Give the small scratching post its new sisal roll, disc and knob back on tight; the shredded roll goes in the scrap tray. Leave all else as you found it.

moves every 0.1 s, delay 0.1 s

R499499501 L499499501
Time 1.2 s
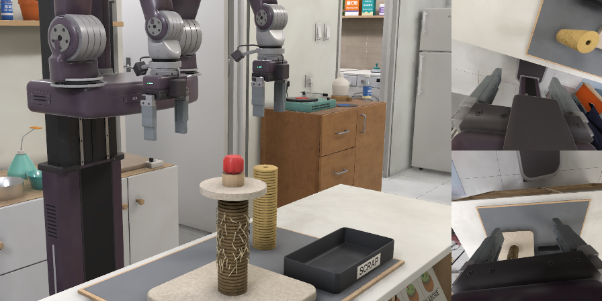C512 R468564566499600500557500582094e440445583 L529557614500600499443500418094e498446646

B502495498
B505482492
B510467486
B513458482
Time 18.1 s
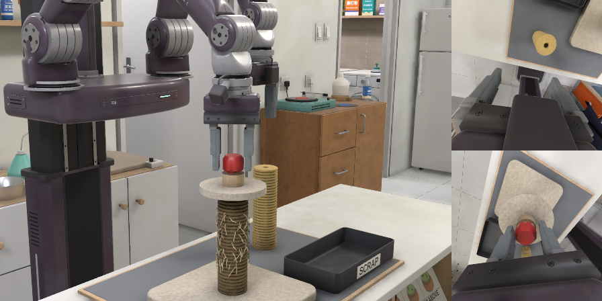C512 R503567503500600500402500520046e458470539 L521557589500600499438500421094e491446622

R499499501500558500500
R499499501501558500500
R499499501501558500500
R499499501500558500500
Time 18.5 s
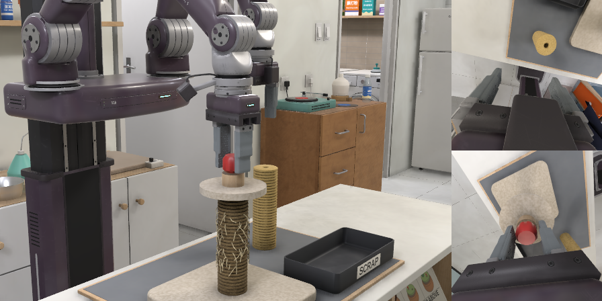C512 R503567504500600500449500586046e458470539 L521557589500600499438500421094e491446622

R499499501500558500500
R499499501501557500500
R499499501501558500500
R499499500500558500500
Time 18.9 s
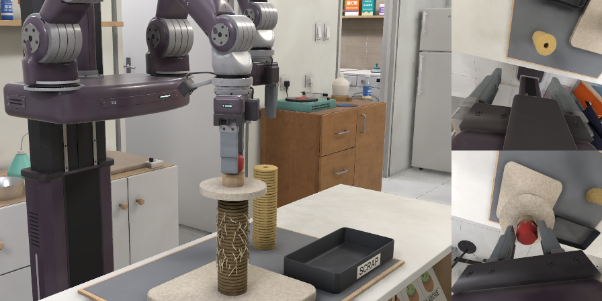C512 R503567504500600500530500595046e458470539 L521557589500600499438500421094e491446622

R500499501500558500500
R500499501500557500500
R499499501500558500500
R499499501500558499500
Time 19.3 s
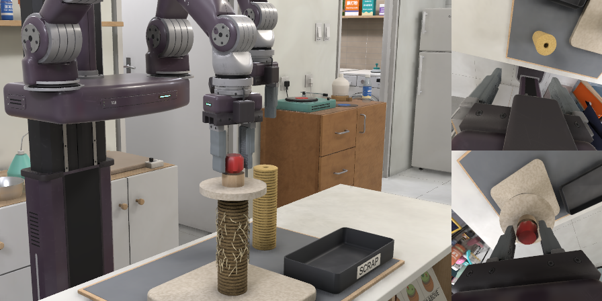C512 R503567504499600500591501542046e458470539 L521557589500600499438500421094e491446622

R499499501500558499500
R499499501501557500500
R499499501501558500500
R499499500500558500500
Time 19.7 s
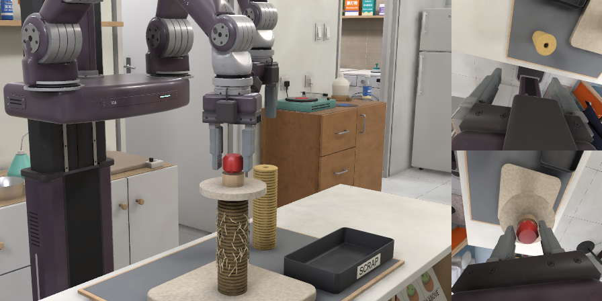C512 R503567504500600500592500461046e458470539 L521557589500600499438500421094e491446622

R499499500500558500500
R500499501500557500500
R500499501500557500500
R499499501500557500500
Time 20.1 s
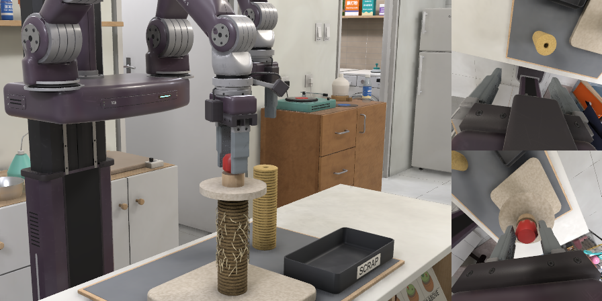C512 R503567504500600500532501405046e458470539 L521557589500600499438500421094e491446622

R499499501500556500500
R499499501500539500500
R499499501500517500500
hold
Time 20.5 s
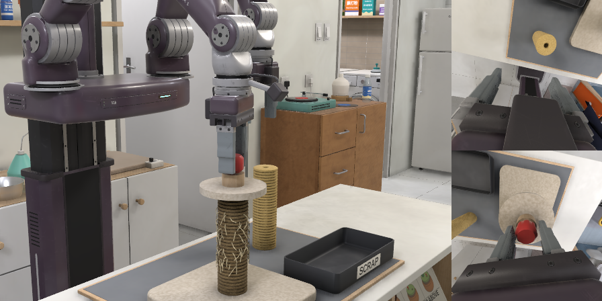C512 R503567504500600500460500408046e458470539 L521557589500600499438500421094e491446622

R499499501499500500460
R500499501499500500460
R499499500500500500490
R499499500500499499490
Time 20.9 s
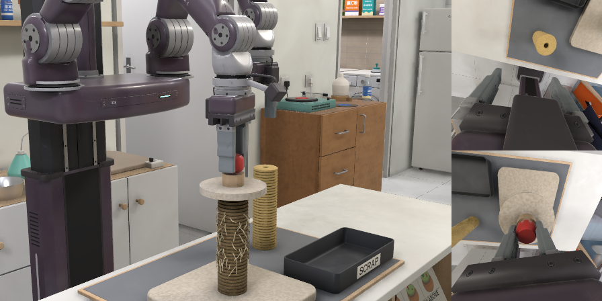C512 R503567504500600500457500410035e458470539 L521557589500600499438500421094e491446622

R499499500500498500490
R499499500500481500500
R499499500500459500500
R499499500500446500500
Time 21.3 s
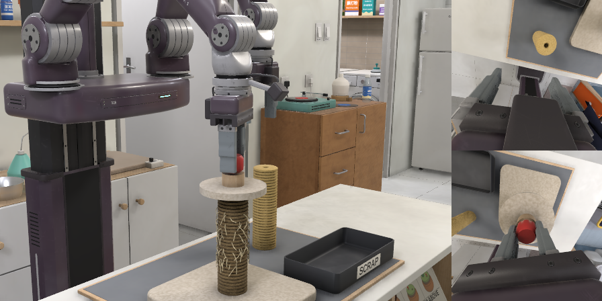C512 R503567504500600500474500403035e458470539 L521557589500600499438500421094e491446622

R499499500499443500500
R499499501499442500500
R499499501499442499500
R499499501499442499500
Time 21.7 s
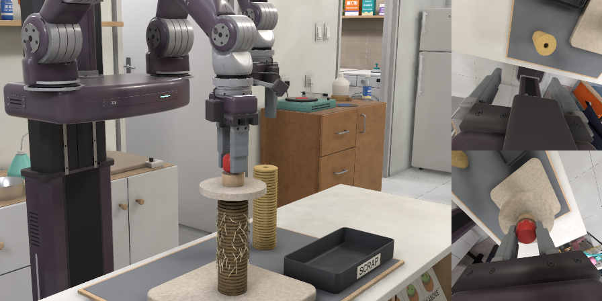C512 R503567503500600500554500416035e458470539 L521557589500600499438500421094e491446622

R499499501499442500500
R499499502499442500500
R499499502500442500500
R498499502500442500500
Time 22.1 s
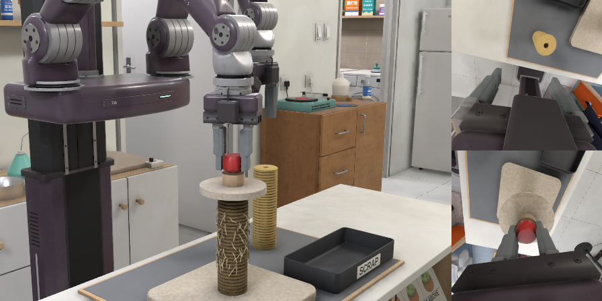C512 R503567503500600500599500483035e458470539 L521557589500600499438500421094e491446622

R498499502500442500500
R498499502500443500500
R497499502500443500500
R497499502500442500500
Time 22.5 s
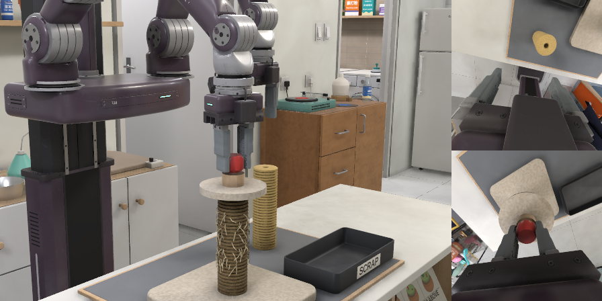C512 R503567503500600500579500562035e458470539 L521557589500600499438500421094e491446622

R497499502500442500500
R497499501499442500500
R496499501499442500500
R496499501499442500500
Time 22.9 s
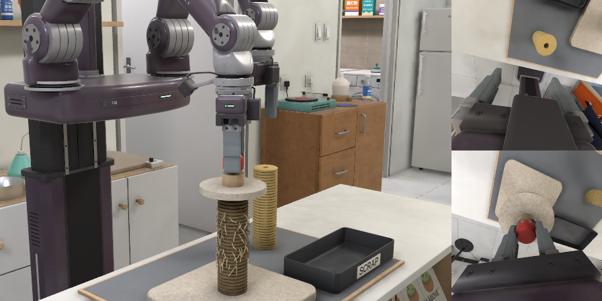C512 R504567504501600500506500600035e458470539 L521557589500600499438500421094e491446622

R496499501499442501500
R496499500499442501500
R497499500499442500500
R497499500499442500500
